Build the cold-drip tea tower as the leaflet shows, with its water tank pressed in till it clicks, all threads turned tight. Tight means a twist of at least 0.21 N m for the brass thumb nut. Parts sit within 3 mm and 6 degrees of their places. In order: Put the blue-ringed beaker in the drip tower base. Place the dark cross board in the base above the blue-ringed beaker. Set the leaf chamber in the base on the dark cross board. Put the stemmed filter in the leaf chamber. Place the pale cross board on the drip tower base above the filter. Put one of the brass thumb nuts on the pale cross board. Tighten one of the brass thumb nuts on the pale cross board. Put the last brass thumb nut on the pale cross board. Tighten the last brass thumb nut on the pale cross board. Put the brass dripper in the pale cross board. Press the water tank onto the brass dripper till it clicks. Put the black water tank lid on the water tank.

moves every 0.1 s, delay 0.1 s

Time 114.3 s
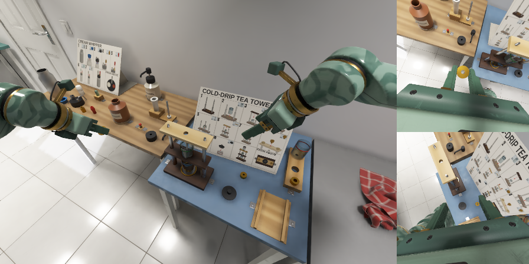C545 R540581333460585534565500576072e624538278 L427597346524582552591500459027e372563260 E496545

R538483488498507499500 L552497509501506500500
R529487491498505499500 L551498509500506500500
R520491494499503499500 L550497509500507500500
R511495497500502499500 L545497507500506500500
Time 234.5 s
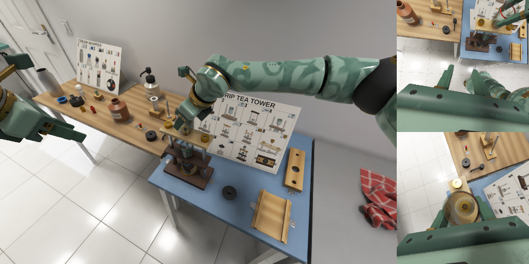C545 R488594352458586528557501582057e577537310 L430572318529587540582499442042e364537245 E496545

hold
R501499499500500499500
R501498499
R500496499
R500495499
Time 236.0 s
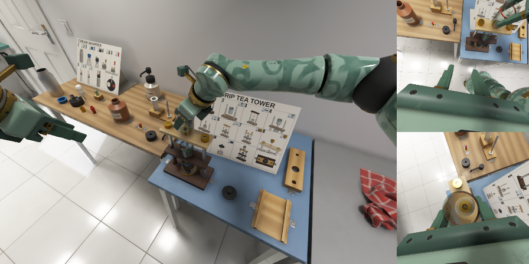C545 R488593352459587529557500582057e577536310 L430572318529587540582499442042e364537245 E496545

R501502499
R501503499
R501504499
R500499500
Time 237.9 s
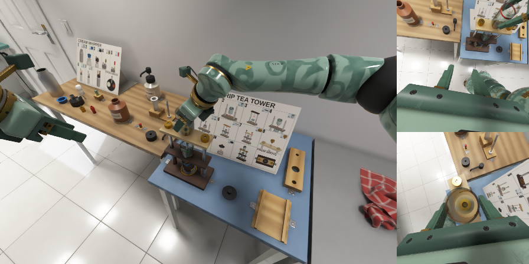C545 R490593350459587529557500582072e579536310 L430572318530587540582499442042e364537245 E496545

R530495480499500499488
R534506479
R537519478499500499490
R538530478499499500500
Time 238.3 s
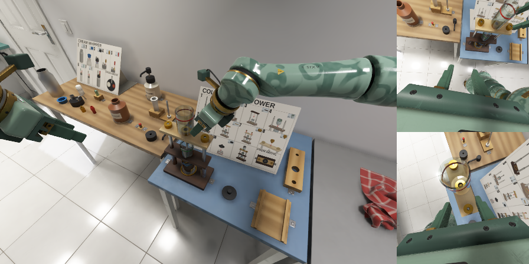C545 R501592343459587529557500582057e592534305 L430572318530587540582499442042e364537245 E496545

R535535479500498500497
R530541481500497500500
R525544483499497500500
R522547485499496500500e515521487
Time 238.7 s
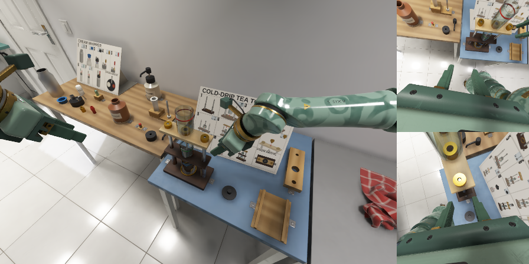C545 R517609334458587527555500584044e605542298 L430572318529587540582499442042e363537245 E496545

R521548486500496500500e513521487
R519548487500496500500e510522488
R518548487500497500500e508523489
R516545489500497500500e506521490
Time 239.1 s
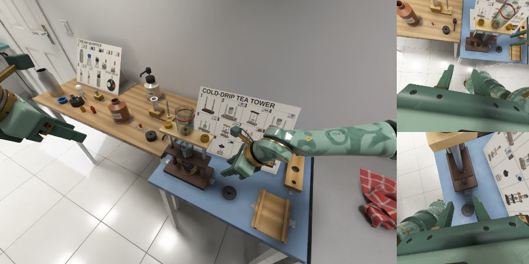C545 R525629328457587524550500587044e611552292 L430572318529587540582499442042e363537245 E496545

R514540490500497500500e504519491
R510529493e501514494
R507521495500499500500e501510496
R504511497e500505498
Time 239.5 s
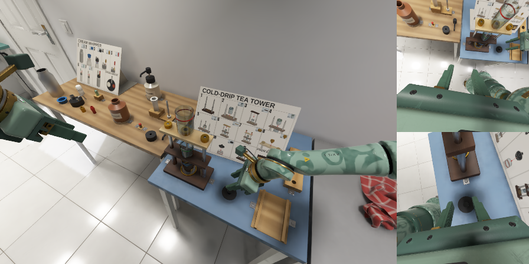C545 R531644325456587523547500588044e613560289 L430572318529587540582499442042e363537245 E496545

hold
hold
hold
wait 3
R500511500
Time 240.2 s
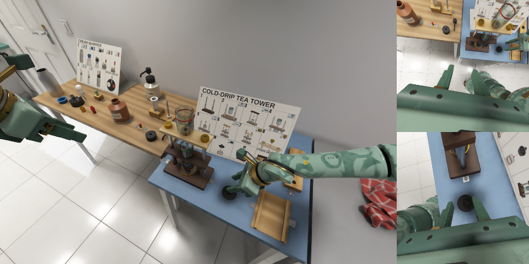C545 R531646324456587523546500589044e613561288 L430572318529587540582499442042e363537245 E496545

R500523500501499501500
R500529500
R500529501
R500524500
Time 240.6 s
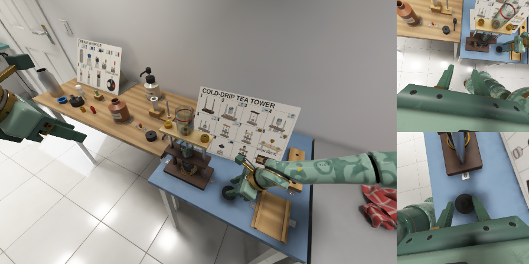C545 R531656324455586523546500589044e611566288 L430572318529587540582499442042e363537245 E496545

R500517500
R500508500
hold
hold
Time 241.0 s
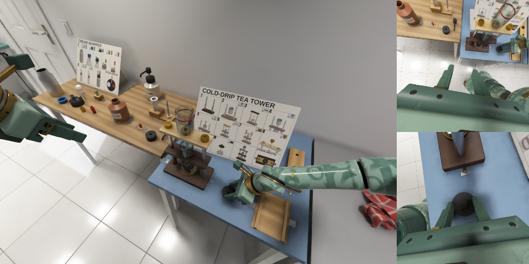C545 R531662324455586523546500589044e608571288 L430572318529587540582499442042e363537245 E496545

R500499500500500500460
R500500500500500500460
R500500500500500500468
hold
hold
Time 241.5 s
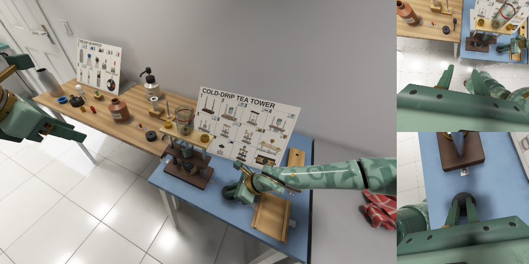C545 R531662324455586523546500589016e608571288 L430572318529587540582499442042e363537245 E496545

hold
R500487500e503491502
R499473500500501500500e508483502
R497460501500502500500e510478502
R495452503500503500500
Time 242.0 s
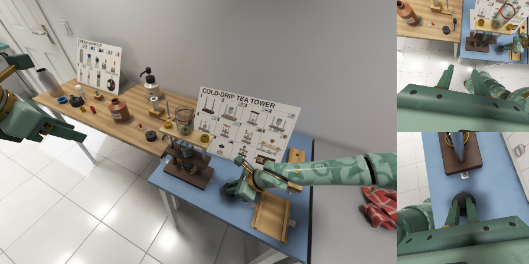C545 R531655324455586524547500588016e610567288 L430572318529587540582499442042e363537245 E496545

R492447505500503500500
R490445506500503500500
R489444506500503500500e501473506
R488444506499503500500e498470508
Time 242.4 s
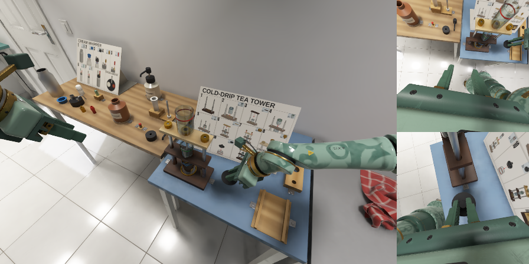C545 R528632327457586526551499586016e613557289 L430572318529587540582499442042e363537245 E496546

R486445506499503500500e496471509
R485445506500503500500e494473509
R484445506e492472509
R484445506500502500500
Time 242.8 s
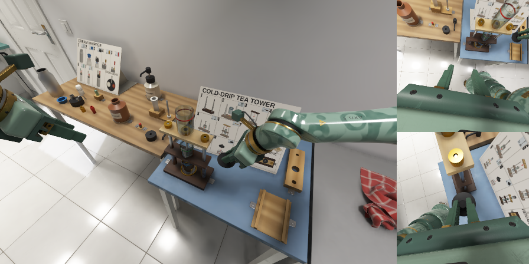C545 R522609329458586528555500584016e612545292 L430572318529587540582499442042e364537245 E496546

R482446508500502500500
R479448510500502500500
R476451514
R472455518500501500500
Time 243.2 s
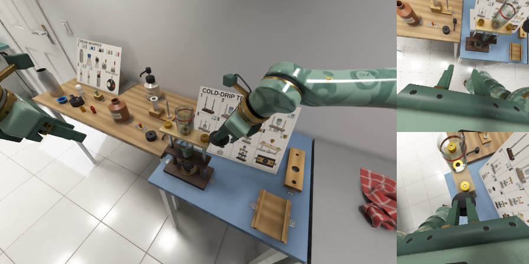C545 R514587333459586529557500582016e607534296 L430572318529587540582499442042e363537245 E496545

R469464521
R469473522
R475483519
R482490514
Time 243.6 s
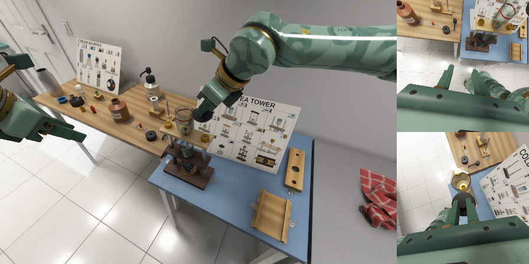C545 R501573342459587529557500582016e594526303 L430572318529587540582499442042e364537245 E496546

R491496508
hold
hold
hold
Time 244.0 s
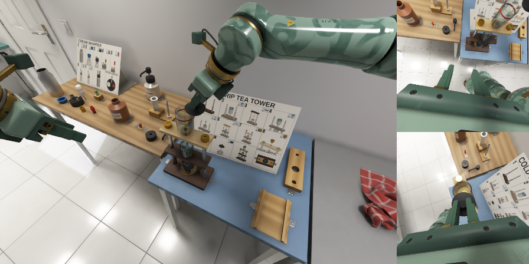C545 R498571345459586529558500582016e588525305 L430572318529587540582499442042e364537245 E496545

R500499499500499500500
hold
hold
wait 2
R492501505
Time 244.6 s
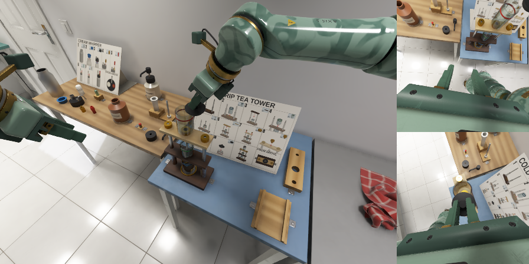C545 R498571345458586529557500582016e589525305 L430572318529587540582499442042e363537245 E496545

R484502511
R481503513
R482503512
R489506508
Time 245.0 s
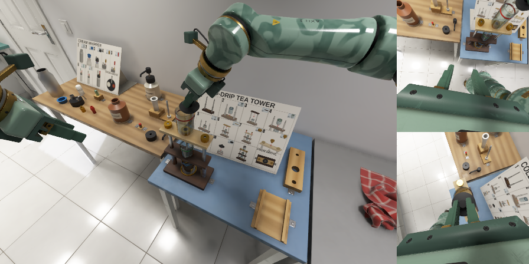C545 R493572349459587528557500582016e583525307 L430572318529587540582499442042e364537245 E496545

R495508503
hold
R500501500
hold
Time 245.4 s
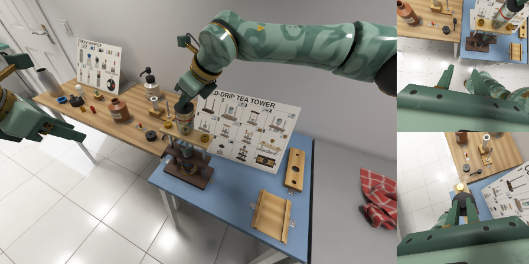C545 R489575351459586529557500582016e579527308 L430572318529587540582499442042e363537245 E496545

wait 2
R500500499
R500502499
R500504499
R500505500
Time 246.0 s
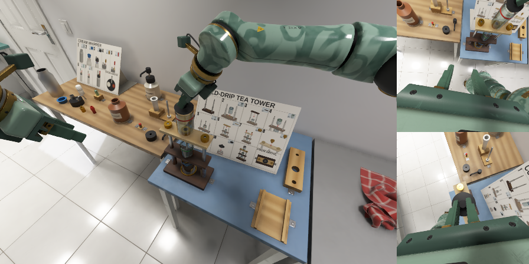C545 R489575351458586529557500582016e579527309 L430572318529587540582499442042e364537245 E496545

R500504500
R500503499
R500502499
R500502499
